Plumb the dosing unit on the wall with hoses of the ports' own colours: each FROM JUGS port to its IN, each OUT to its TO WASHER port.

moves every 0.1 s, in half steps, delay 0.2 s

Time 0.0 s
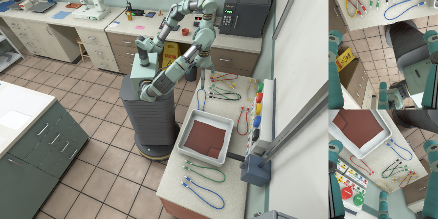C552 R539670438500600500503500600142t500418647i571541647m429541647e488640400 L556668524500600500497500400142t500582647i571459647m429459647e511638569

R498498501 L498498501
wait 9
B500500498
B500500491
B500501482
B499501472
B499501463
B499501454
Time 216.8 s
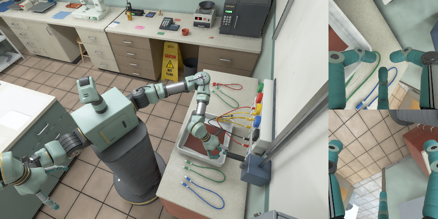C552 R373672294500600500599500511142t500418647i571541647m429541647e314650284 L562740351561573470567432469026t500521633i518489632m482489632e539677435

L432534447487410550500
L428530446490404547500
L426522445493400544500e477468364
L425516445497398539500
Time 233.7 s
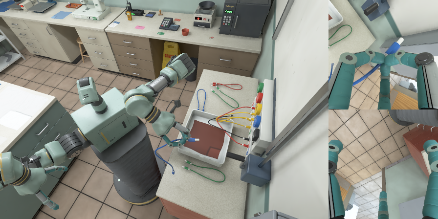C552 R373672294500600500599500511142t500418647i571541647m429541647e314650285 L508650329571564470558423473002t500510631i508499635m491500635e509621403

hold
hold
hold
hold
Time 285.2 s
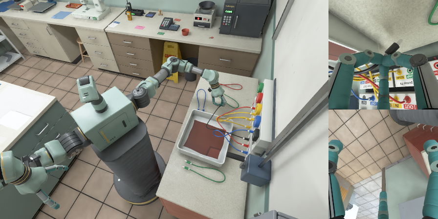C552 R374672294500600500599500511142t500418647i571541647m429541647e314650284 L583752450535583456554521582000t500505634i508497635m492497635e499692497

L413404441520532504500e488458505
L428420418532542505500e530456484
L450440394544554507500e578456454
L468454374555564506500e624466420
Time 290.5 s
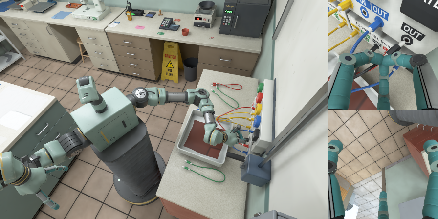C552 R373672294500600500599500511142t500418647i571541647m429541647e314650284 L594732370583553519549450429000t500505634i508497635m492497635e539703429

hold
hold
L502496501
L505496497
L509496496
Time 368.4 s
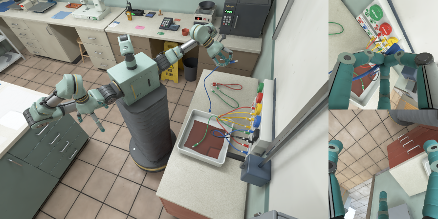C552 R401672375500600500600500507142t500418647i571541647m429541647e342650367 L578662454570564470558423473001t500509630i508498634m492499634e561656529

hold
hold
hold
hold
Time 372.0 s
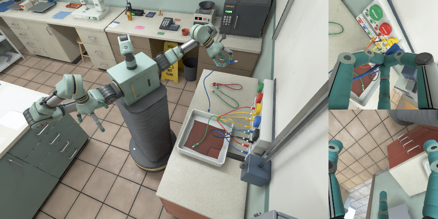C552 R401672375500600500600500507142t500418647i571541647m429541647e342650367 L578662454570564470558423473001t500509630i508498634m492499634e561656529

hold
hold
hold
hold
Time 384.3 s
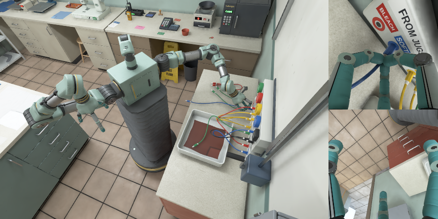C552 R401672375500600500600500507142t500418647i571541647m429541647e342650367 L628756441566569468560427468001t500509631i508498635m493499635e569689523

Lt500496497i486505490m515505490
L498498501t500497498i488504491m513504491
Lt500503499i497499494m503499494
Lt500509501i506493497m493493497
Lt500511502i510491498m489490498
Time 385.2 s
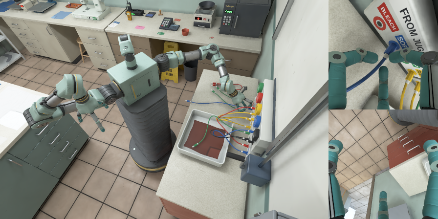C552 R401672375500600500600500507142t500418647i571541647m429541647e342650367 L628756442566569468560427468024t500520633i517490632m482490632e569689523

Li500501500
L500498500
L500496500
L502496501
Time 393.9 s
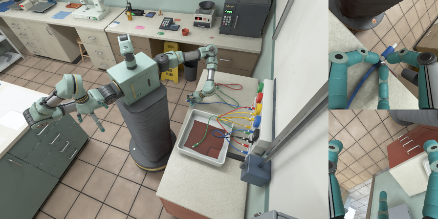C552 R400672375500600500600500507142t500418647i571541647m429541647e342650367 L533780485449582527428442538015t500515633i514493632m486493633e568694528

L499506504t500496500i495501500m505501500
Lt500496500m505501500
Lt500495500i496501501m505501500
L497498503t500495500i495501501m500499500
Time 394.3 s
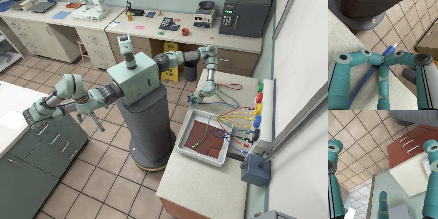C552 R400672375500600500600500507142t500418647i571541647m429541647e342650367 L533781485449582527428443539004t500509633i510496632m492497632e568694528

L497492503t500494499i495501500
L497478503503500505500t500498498i494501499
L499462504507500512500t500496497i496502497m505502497
L499442502514500525500t500494495i494504494m508505495
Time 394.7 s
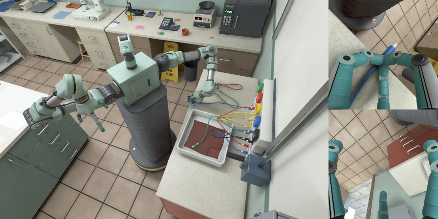C552 R400672375500600500600500507142t500418647i571541647m429541647e342650367 L533780485449582527428443538000t500507634i508496634m492496633e568694528

L499430502519500535500i493504494m508505495
L500432500519500535500t500493495m508505495
L500444500516500530500i492504494m508505494
L501464498511500520500t500492495i491505494m509505494
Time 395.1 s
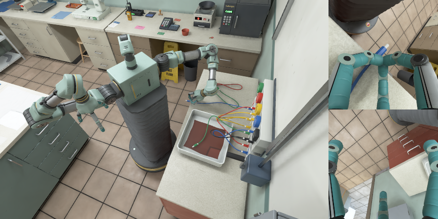C552 R401672375500600500600500507142t500418647i571541647m429541647e342650367 L532773485441575532434433535000t500506633i507496633m494496633e568692526

Lt500492494i491505493m509506493
Lt500496497i495503497m504503497
Lt500497498i497502498m503502498
L498498501i497501498
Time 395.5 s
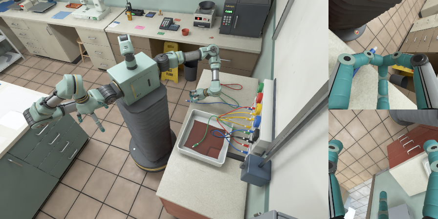C552 R401672375500600500600500507142t500418647i571541647m429541647e342650367 L532766485432563537444423529000t500506633i506496633m494496633e569691523

Lt500497497i497501497
Lt500499498i498500498m502501498
Lt500506499i504497499m496498499
Lt500513501i509494500m490494500
Lt500514500i511493500m488493500
Li508495500
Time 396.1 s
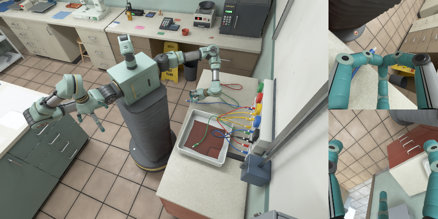C552 R401672375500600500600500507142t500418647i571541647m429541647e342650367 L532766485431563537444422529004t500510633i509494632m492495632e569691523

Lt500504499i504498500m495498500
hold
Lm500501500
Lt500499500
Lt500499500
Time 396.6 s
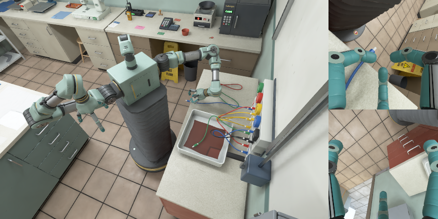C552 R401672375500600500600500507142t500418647i571541647m429541647e342650367 L532766485431563537444422529026t500521633i518489632m482489632e569691523

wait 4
L497506503495500494500
L496516505491502487500
L496530507485502475500
L497540510481504465500
L498540508481502465500
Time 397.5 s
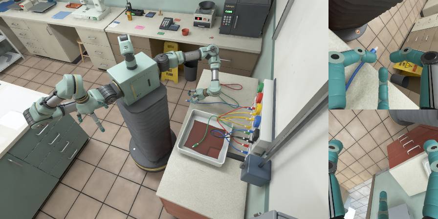C552 R401672375500600500600500507142t500418647i571541647m429541647e342650367 L532767485434566535442425531026t500521633i518489632m482490632e569691524

L498532506484502470500
L499518504489502482500
hold
hold
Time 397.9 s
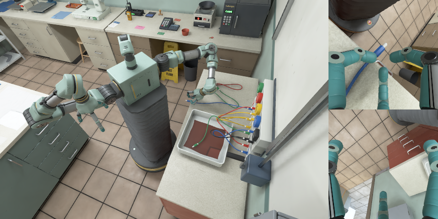C552 R400672375500600500600500507142t500418647i571541647m429541647e342650367 L532774486448580529430440539026t500521633i518489632m482490632e567692529

hold
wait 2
L498500499
L498504499
L498508499
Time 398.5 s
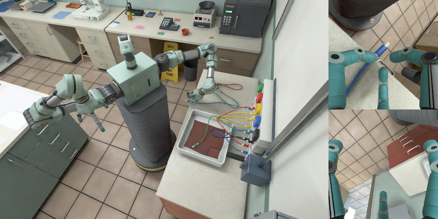C552 R401672375500600500600500507142t500418647i571541647m429541647e342650367 L532775486450582528429442540026t500521633i518489632m482490632e567692531

L498510499501498498500
L498510499
L499510502
L499512502
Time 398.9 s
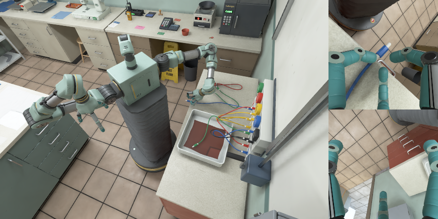C552 R401672375500600500600500507142t500418647i571541647m429541647e342650367 L532776486450582528429442540026t500521633i518489632m482490632e567692530

L499512502
L498512501
L499512502
L499512502
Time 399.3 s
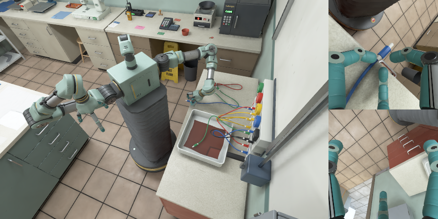C552 R401672375500600500600500507142t500418647i571541647m429541647e342650367 L532778486450582528428443540026t500521633i518489632m482490632e567693529

L499512502
L498508501
L498496501
hold
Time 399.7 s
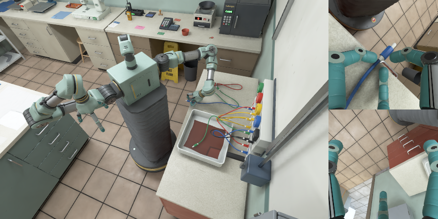C552 R400672375500600500600500507142t500418647i571541647m429541647e342650367 L533780486450582528428443540025t500521633i518491632m481491632e567694529

L497496503m501498501
Li501499501
Li501499501
hold
Lt500495500i496502500m504503500
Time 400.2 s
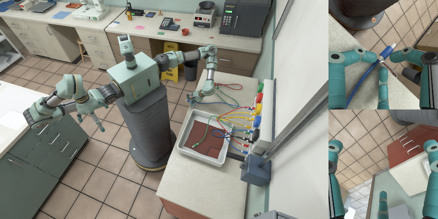C552 R401672375500600500600500507142t500418647i571541647m429541647e342650367 L533780486450582528428443540026t500521633i518489633m482489633e567694529

L498502501499502502500
L498504501t500495500i496503500m504503500
L498504501t500496500i496503500m505503500
L498504501t500496500i496502500m505502500
L497504503t500496500i495502500m505502500
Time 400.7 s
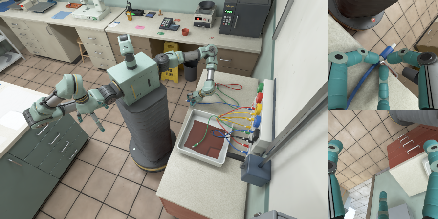C552 R400672375500600500600500507142t500418647i571541647m429541647e342650367 L532780486450582528429443540016t500515633i514492633m486493633e567694528

L497506503t500495500i495502500m505502500
Lt500495500i495501500m505501500
Lt500495500i500498500m500498500
L499504504t500495500
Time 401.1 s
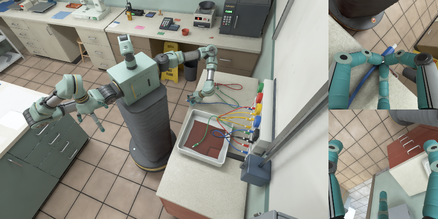C552 R400672375500600500600500507142t500418647i571541647m429541647e342650367 L532781486450582528429443540004t500510633i510496632m491497633e567694528

L499502504t500494499
L499498502t500494499i502498501
L501490502t500498499i500499501m500499501
L501474502504500507500t500496497i496502498m505502498
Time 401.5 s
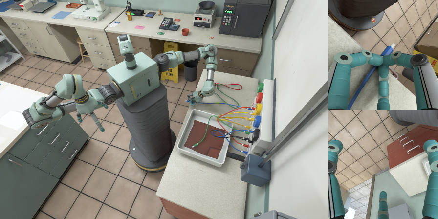C552 R400672375500600500600500507142t500418647i571541647m429541647e342650367 L532781486450582528429443540001t500505634i509495632m492496632e567694528

L501456502508500515500t500496496i495503497m506504497
L499436502517500528500t500495496i495504496m506504496
L500428500519502535500i495504496m506504495
L498436499519502535500t500494496i494504496m506505495
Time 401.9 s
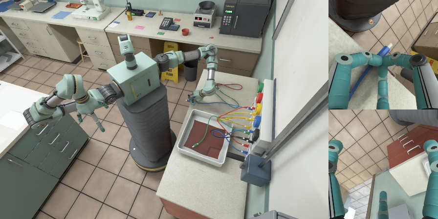C552 R401672375500600500600500507142t500418647i571541647m429541647e342650367 L532777486446579530431438539000t500504633i508495632m493495632e567693528

L500452500515500527500m507505495
L498472499509500517500t500497498i497502499m503503498
Lt500499499i499501500m501502499
L498494501t500499498i499501499
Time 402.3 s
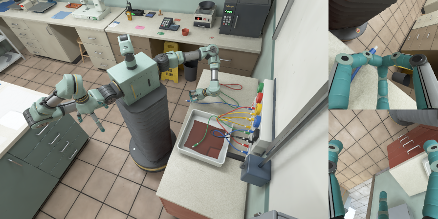C552 R401672375500600500600500507142t500418647i571541647m429541647e342650367 L532767486434565537444424532000t500504633i507495631m493495632e569691524

Lm501501498
hold
hold
L500500500498500493500t500501499i501500499m500500499
L501502498492500485500t500509500i506497500m494497500
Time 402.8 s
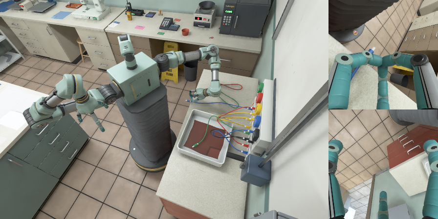C552 R400672375500600500600500507142t500418647i571541647m429541647e342650367 L532766486432563538446422531000t500505632i508495632m492494632e569691523

L501508498484498470500t500516502i510495501m490495501
L500514500476498455500t500514500m490495501
L498522499473496448500t500508500i506497501
L498526499473498450500
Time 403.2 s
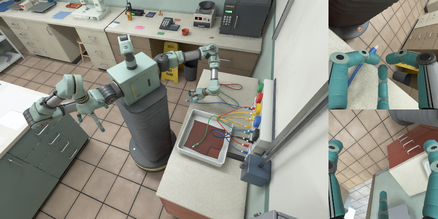C552 R401672375500600500600500507142t500418647i571541647m429541647e342650367 L532767486438571535438429535018t500517633i514491632m486491632e569691525

L496526499478498462500m499500500
L498522499486498477500
L498514499493498488500t500499500
hold
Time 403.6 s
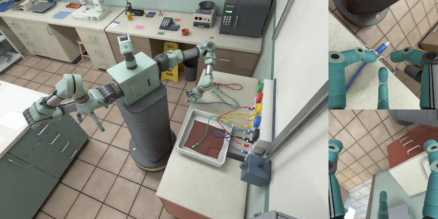C552 R400672375500600500600500507142t500418647i571541647m429541647e342650367 L533772485458588523423452542027t500522633i518489633m482489632e565691534

L499500502499500498500
hold
hold
hold
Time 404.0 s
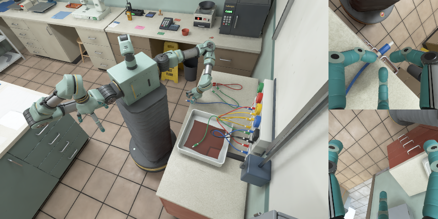C552 R401672375500600500600500507142t500418647i571541647m429541647e342650367 L533773485462590521421456542026t500521633i518489633m481489632e565691536

L498500501
L498504501
L499508502
L499510502
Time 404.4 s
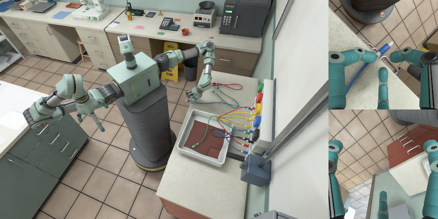C552 R400672375500600500600500507142t500418647i571541647m429541647e342650367 L533773485462590521421456543026t500521633i518489633m481489632e565691536

L499512502
L499512502498502499500
L499512504
L499512504
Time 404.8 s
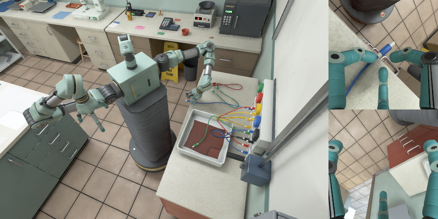C552 R401672375500600500600500507142t500418647i571541647m429541647e342650367 L533775485462590521421456543026t500521633i518489633m481489632e565691535

L499512502
L499512502
L499512502
L498512501
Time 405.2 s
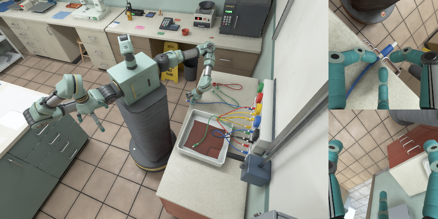C552 R401672375500600500600500507142t500418647i571541647m429541647e342650367 L533778485462590521421457543026t500521633i518489633m481489632e565692535

L498512501
L499512502
L499512502
L499512502
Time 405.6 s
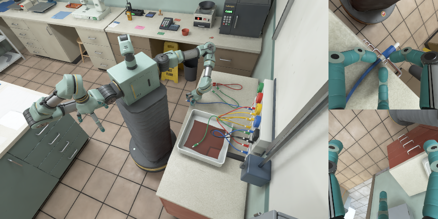C552 R401672375500600500600500507142t500418647i571541647m429541647e342650367 L533780485462590521421456543026t500521633i518489633m481489632e565693534

L498498501
hold
Li500498502m501498502
hold
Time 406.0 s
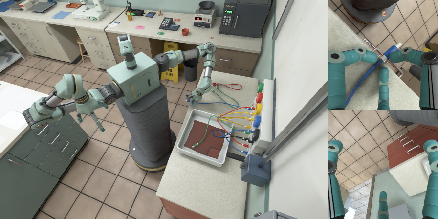C552 R400672375500600500600500507142t500418647i571541647m429541647e342650367 L533781485462590521421457544025t500521633i518490631m482491631e565693534

hold
Li500499501m500499501
Lt500497500i497501501m503501501
L499502502501500502500t500495500i496502500m504502500
L499504502t500495500i495503500m505503500
L499506502t500496500i495503500m505503500
Lt500496500i496502500m504502500
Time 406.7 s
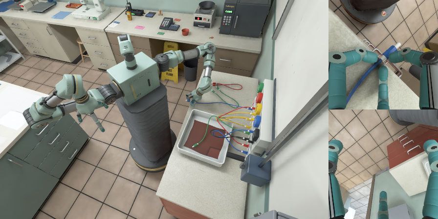C552 R400672375500600500600500507142t500418647i571541647m429541647e342650367 L533781485462590521421457544021t500518633i516491633m484491633e565693534

L497506503t500496500i496502501m504502501
Lt500496500i496501501m504501501
L497506503t500495500i496501501m504501501
L499506504t500495500i496501501m504501501
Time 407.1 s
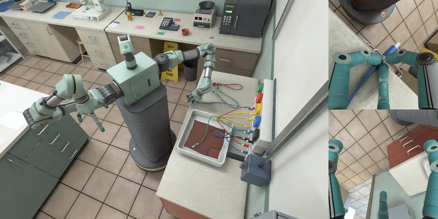C552 R400672375500600500600500507142t500418647i571541647m429541647e342650367 L533781485461590521422456543008t500513633i510495632m490495632e566694533

L499508504t500500499i496501501m505501501
Lt500498498i497500498m504500498
L496504505t500495497i494501496m506501496
L496500505
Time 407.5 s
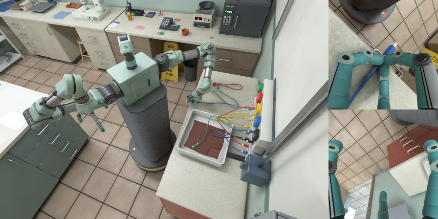C552 R400672375500600500600500507142t500418647i571541647m429541647e342650367 L533781485461590521421456543002t500509633i508497633m491498633e566694533

L497488503501500502500
L497478503504500507500i494501497m506501497
L499462502509500517500
L499448502516500530500
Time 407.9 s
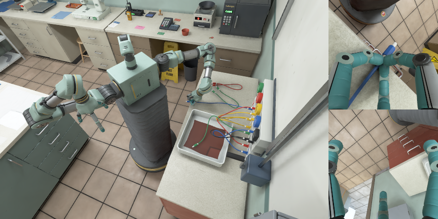C552 R400672375500600500600500507142t500418647i571541647m429541647e342650367 L533781485461590521422456543001t500508632i509497632m492497633e566694533

L500440500523500542500
L501438498527500550500
L501446498524500545500
L501458498519500535500
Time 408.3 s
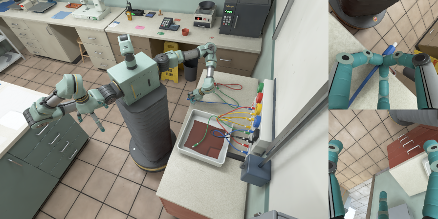C552 R400672375500600500600500507142t500418647i571541647m429541647e342650367 L533774486450582528428443539001t500507632i509496633m492497633e567692531

L498474501512500522500
hold
hold
hold
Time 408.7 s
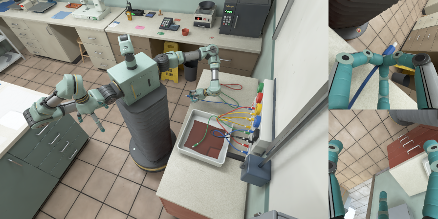C552 R401672375500600500600500507142t500418647i571541647m429541647e342650367 L533767486434565536443424531001t500507632i509496633m492496633e569692525

hold
hold
L502490494496506499500
L506482485492514498500
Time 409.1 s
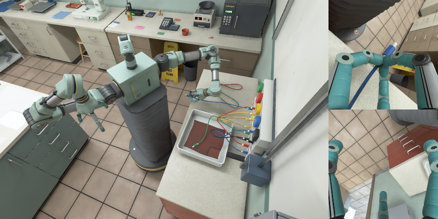C552 R400672375500600500600500507142t500418647i571541647m429541647e342650367 L533766486432564537444423531001t500507632i509496633m492496633e569692524

L514466473484528497500
L520454460478542496500
L526438445471560493500
L532426434466574494500
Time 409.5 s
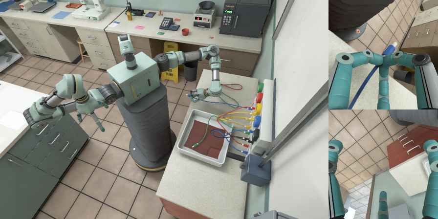C552 R401672375500600500600500507142t500418647i571541647m429541647e342650367 L534763483436566540447425539001t500507632i509496633m492496633e570691522

L536422427464586494500
L539424424466594496500
L542428421471598498500
L545434419475600499500
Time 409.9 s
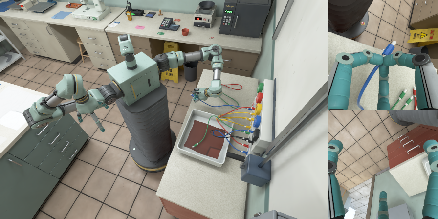C552 R401672375500600500600500507142t500418647i571541647m429541647e342650367 L540753473457576548467437570001t500507632i509496633m492497633e572685512

L549442417484602499500
L550448415490604499500e488452390
L553450413498604499500e481440388
L553450413504604501500e471428392
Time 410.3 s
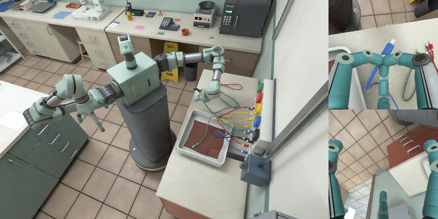C552 R400672375500600500600500507142t500418647i571541647m429541647e342650367 L549743460486583554511447584001t500507632i509496633m492497633e572677497

L554452414510604501500e467436399
L554452416516602501500e464444404
L554454416523602499500e462454410
L554452416530600498500e459458413
